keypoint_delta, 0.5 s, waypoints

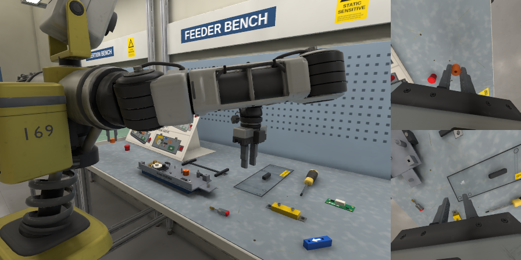R 173 244 671, 0 100 0, 79 0 62, 31. L -405 250 1028, 0 100 1, -94 0 -33, 20. Base. Camera 343, 0 20 98, 100 0 0

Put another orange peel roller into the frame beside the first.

R693502430504500498498499505 L661489380520500502480501493 B500500500
